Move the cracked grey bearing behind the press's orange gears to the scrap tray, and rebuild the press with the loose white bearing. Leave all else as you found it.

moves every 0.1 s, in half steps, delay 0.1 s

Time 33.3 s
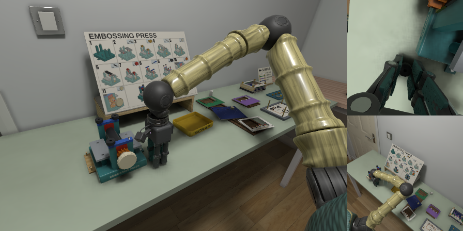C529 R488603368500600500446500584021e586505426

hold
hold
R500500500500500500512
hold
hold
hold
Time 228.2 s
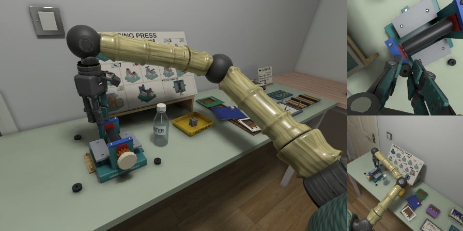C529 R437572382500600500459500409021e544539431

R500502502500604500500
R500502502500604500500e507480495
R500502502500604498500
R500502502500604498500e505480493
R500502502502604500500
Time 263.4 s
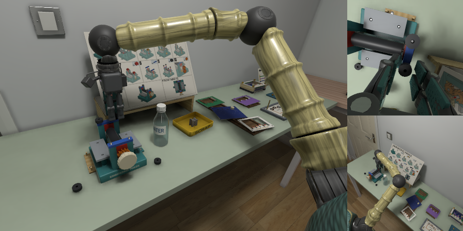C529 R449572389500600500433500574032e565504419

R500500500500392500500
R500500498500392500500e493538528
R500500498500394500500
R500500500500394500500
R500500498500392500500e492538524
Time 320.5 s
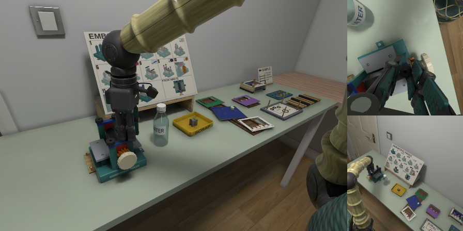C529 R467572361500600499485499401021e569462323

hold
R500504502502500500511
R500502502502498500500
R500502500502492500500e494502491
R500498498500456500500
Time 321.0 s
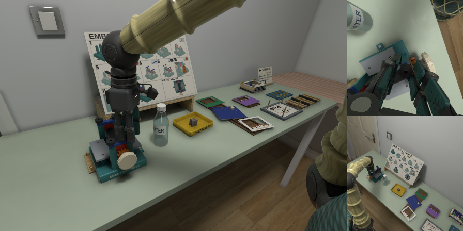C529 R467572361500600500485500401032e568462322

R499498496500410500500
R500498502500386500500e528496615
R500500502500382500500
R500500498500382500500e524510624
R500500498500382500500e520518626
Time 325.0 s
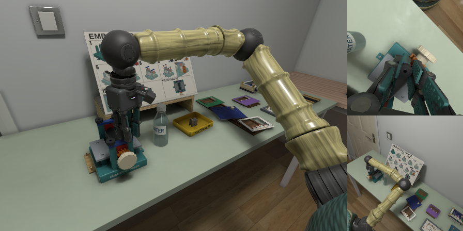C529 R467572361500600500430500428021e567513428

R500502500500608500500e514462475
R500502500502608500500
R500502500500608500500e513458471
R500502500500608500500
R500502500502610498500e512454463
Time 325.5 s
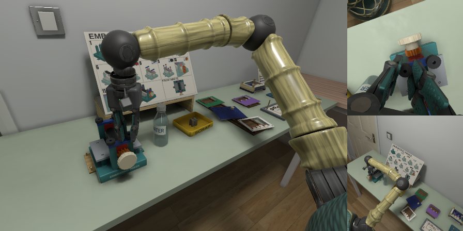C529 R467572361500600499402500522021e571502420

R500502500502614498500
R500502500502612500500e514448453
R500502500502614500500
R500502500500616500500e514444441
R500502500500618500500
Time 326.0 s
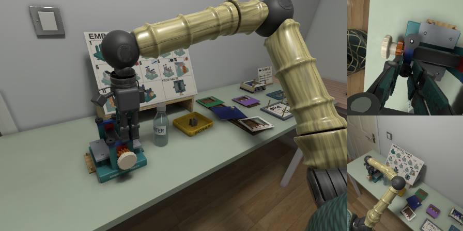C529 R467572361500600500473500596021e575488407

R500502500502618498500e509442427
R500502500502618498500
R500502500502618500500e507444411
R500502500502620500500
R500502500502620500500e500448394
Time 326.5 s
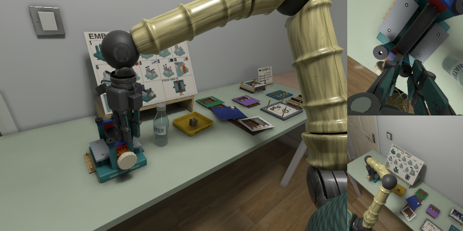C529 R467572361500600499574501567021e578473385

R500502500502618498500
R500502500502618498500e489456382
R500502500502618498500
R500502500504620497500e482472373
R500502500504620497500
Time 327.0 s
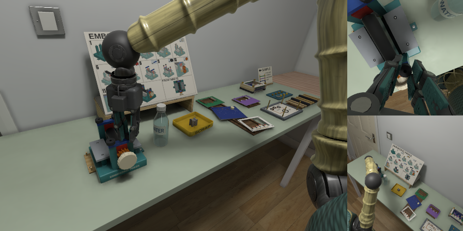C529 R467572361499600498592500462021e576462354

R500502500502618498500
R500502500502618498500e469494369
R500502500504618497500
R500502500502612498500e462512379
R500502500502572498500
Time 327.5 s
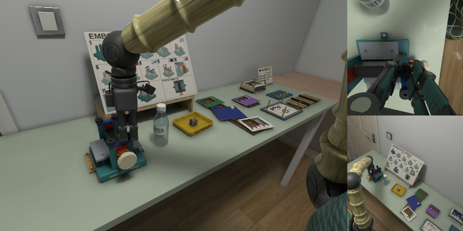C529 R467572361500600499505499400021e568462321

R500502500502526498500
R500502500502504500500
hold
hold
R500500500502496500510
R500500500502486500500
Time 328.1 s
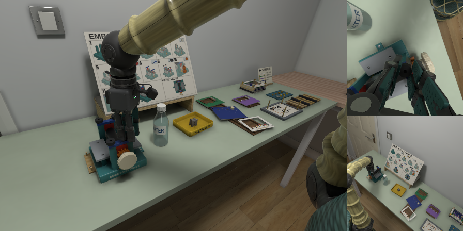C529 R467572361500600499484499401021e567462317

R500500500502446500500e518492556
R500500500500404500500
R500500502500386500500e532492620
R500500500500382500500
R500498498500382500500e526508623
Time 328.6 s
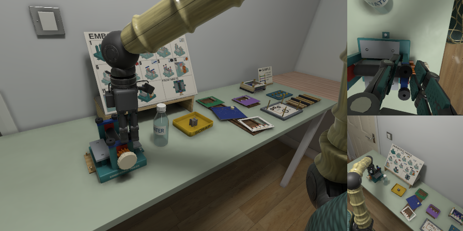C529 R467572361500600500554500416031e573461342

R500500500500384500500
R500500500498382500500e518526625
R500500498500382500500
R500500500500382500500e509538618
R500498498500382498500
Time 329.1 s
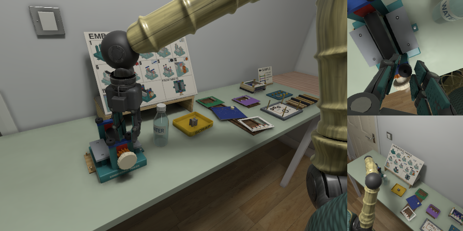C529 R467572361500600501599500511031e578468374

R500500502500382498500e499552610
R500502500498382500500
R500500500498382500500e494558594
R500500498500382500500
R500500498500382500500e487558577
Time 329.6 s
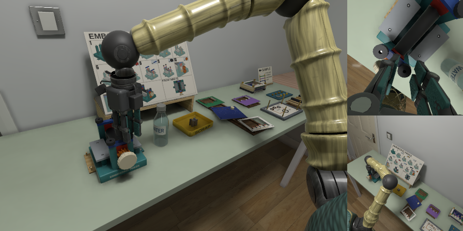C529 R467572361500600500533500594031e576482400

R502500498500384500500
R500500500500386500500e485558564
R500500498500386498500
R500502498500386498500e482554550
R500502500500388500500
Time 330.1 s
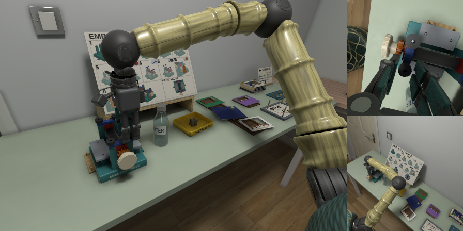C529 R467572361500600500431500572031e572498416

R500500500500390500500e487550539
R500500498500392500500
R500500498500392500500
R500500498500394500500e485542529
R500500500500392500500
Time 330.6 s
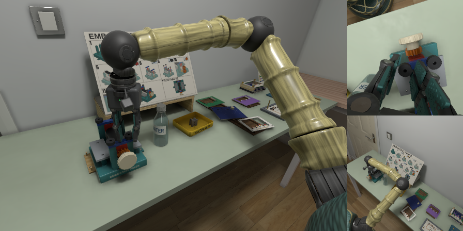C529 R467572361500600500403500478031e568510425

R500502500500394498500
R502500498500394498500e485540521
R500500498500392500500
R498500500500392500500
R500498500500392500500e485536517
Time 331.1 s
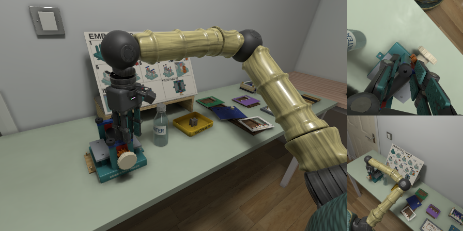C529 R467572361500600500468500405031e565520431

R500500498500396500481
R500504500500432498500
R500502498500480500500
R500500500500536500500
R500500500500580500500e511478492
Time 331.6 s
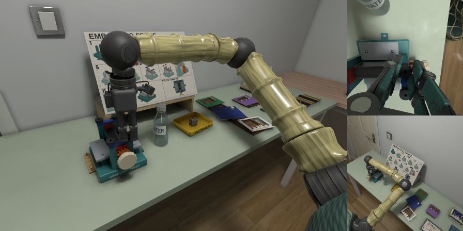C529 R467573361500600500523500403021e563523432

R500500500500602500500
R500500500500608500500e514468485
R500500500500610500500
R500500500500610500500e515464481
R500500500500608500500
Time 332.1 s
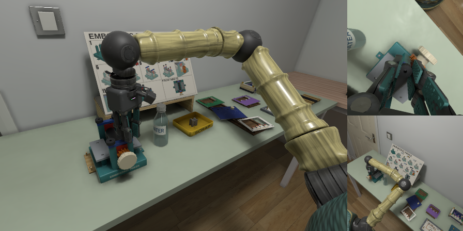C529 R467573361500600500433500426021e567515428

R500500500500608500500e514462477
R500500500502610500500
R500500500502608500500e514458473
R500500500500608500500
R500500500500610500500
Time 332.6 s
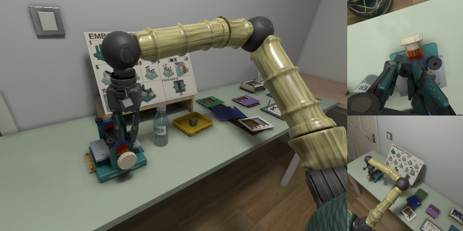C529 R467573361500600500402500518021e571503421

R500500500502612500500e513452459
R500500500502612498500
R500500500500614498500e512448451
R500500500500616500500
R500500500502616500500e513444439
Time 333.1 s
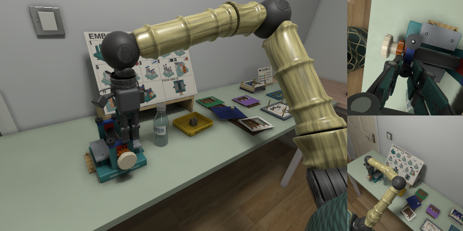C529 R467573361500600499468501595021e575489409

R500500500502618500500
R500500500502618500500e508442421
R500500500502618498500
R500500500502618498500e504444406
R500500500502618498500
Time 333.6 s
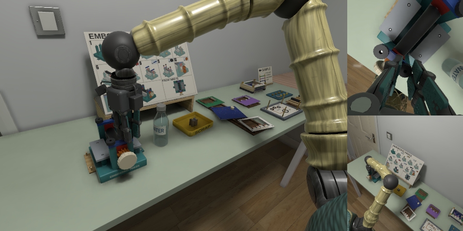C529 R467573361500600499571501570021e578474388

R500500500502618498500e497450391
R500500500502620498500
R500500500502618498500e487460382
R500500500504618497500
R500500500502618498500e478476376
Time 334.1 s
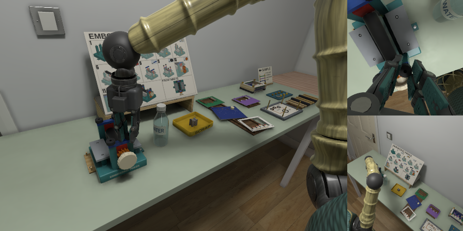C529 R467573361499600499594500466021e576463357

R500500500502618498500
R500500500502618498500e472492375
R500500500502620498500
R500502500502616498500e464508374
R500500500502582498500
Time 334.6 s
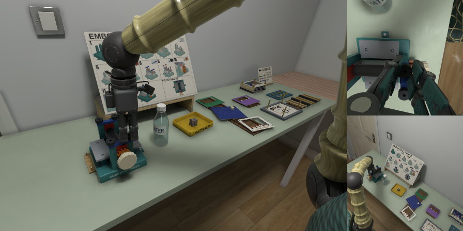C529 R467573361500600499510499400021e569461324

R500500500502534500500
hold
R500500500502500500500
R500500500502500500510
R500500500502498500500
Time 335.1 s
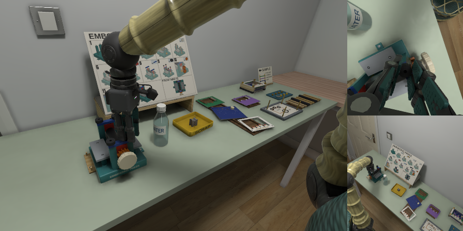C529 R467573361500600499483499401021e567462319

R500498500502494500500
R500498500500464500500
R500500500500424500500e523492581
R500500502500400500500
R500500500500396500500e526500611
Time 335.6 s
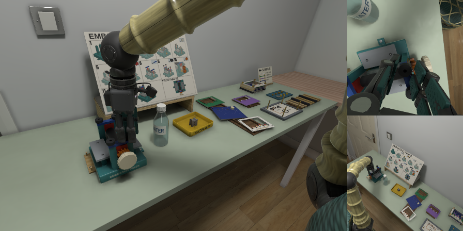C529 R467573361500600500522500403031e571461333

R500500498500396500500
R502500500500396498500e520512612
R502500500500396498500
R500498500498398500500e515524607
R500500498498396500500
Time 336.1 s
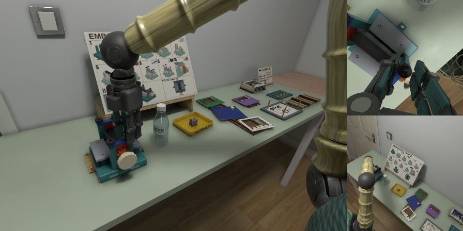C529 R467573361500600500594500465031e577464362

R500500500500396500500e506534604
R500500500500396500500
R500500500500396500500e501544595
R500500498500396500500
R500500498500398500500e495550584
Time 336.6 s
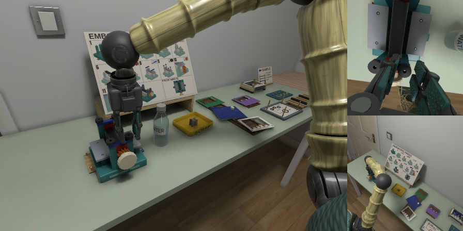C529 R467572361500600500580500560031e577475389

R500500498500398498500
R500500500500396498481
R500502500498430500500e493536550
R500502498498478500500
R500502500500530500500
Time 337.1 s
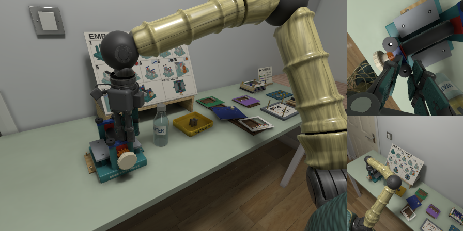C529 R467573361500600500513500599021e576485404

R500502500500574500500e505466450
R500502500502600500500
R500502500502610500500e506448418
R500502500502612500500
R500502500502610498500
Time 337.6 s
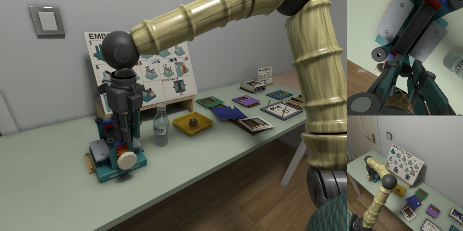C529 R467573361500600500578501562021e578473386

R500502500502610498500e496456399
R500502500502610500500
R500502500502592500500
R500502500502568498500e490480431
R500502500502556498500
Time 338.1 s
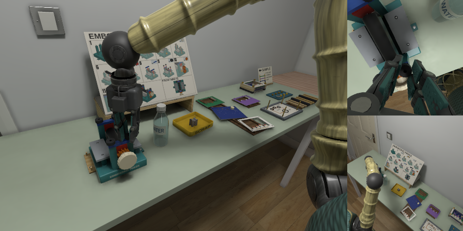C529 R467573361500600499596500473021e577464362

R500502500502550500500
R500502500502550500500e491490449
R500502500500550500500
R500502500500550500500
R500502500502550500500
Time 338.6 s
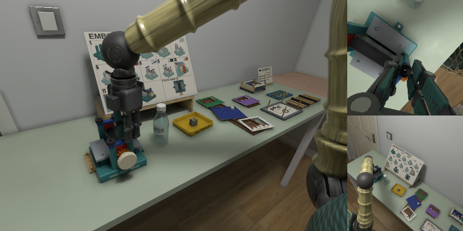C529 R467573361500600499572500431021e575461348

R500502500502550498500
R500502500502550498500e485498450
R500502500500550500500
R500502500500552500500
R500502500502542500500
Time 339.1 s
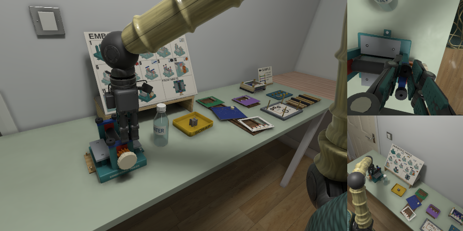C529 R467573361500600499534499406021e571461334

R500500498500486500500e505500515
hold
R500500500
hold
hold
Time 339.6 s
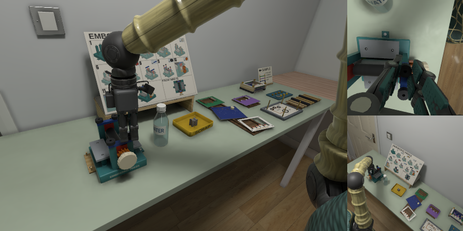C529 R467573361500600499534499406021e572461336

R500500500500500500500
hold
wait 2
R500500500500500500511
hold
hold
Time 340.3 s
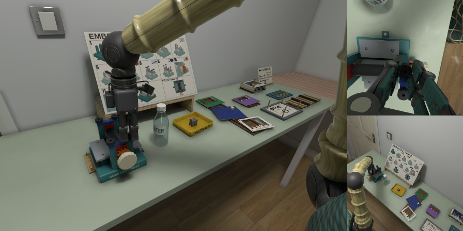C529 R467573361500600499534499406030e572461335

hold
R500496500
R500476498502498500500
R502456498
R505454495
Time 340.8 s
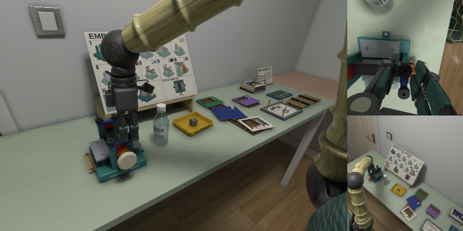C529 R467569361500600500535500406032e574460334

R507466495e525496528
R507474495e535500593
R508474497e538506611
R509472496e532508588
R508470490500500500540e526508565
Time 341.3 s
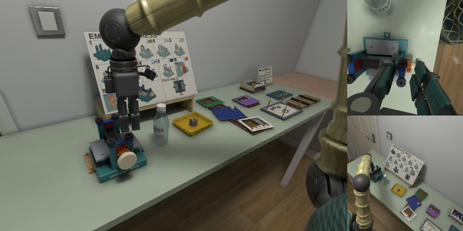C529 R469560360500600500535500406032e582460352

R514462485500500500540e530514580
R525450483500500498540e539524605
R531440482500500500525e541528604
R527444481e532522578
R516462485498500498500e515514540
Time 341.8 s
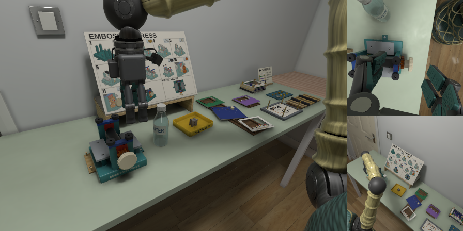C529 R475547356499600501535501406080e592465375

R505484491e502506514
hold
hold
hold
hold
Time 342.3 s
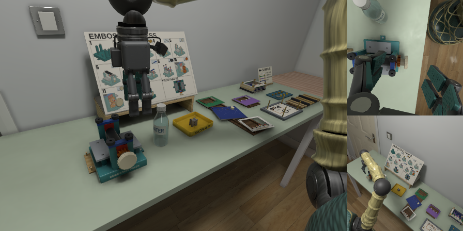C529 R476544354500600500535500406080e593466377

hold
R500500500
hold
hold
hold
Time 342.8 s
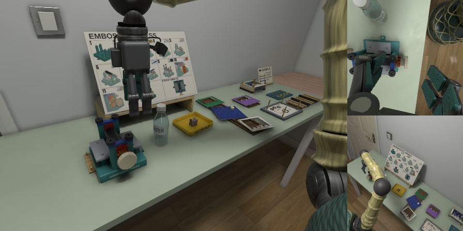C529 R476544354500600500535500406080e593466377

hold
hold
hold
hold
hold
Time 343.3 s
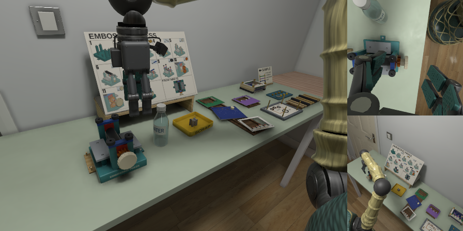C529 R476544354500600500535500406080e593466377

done
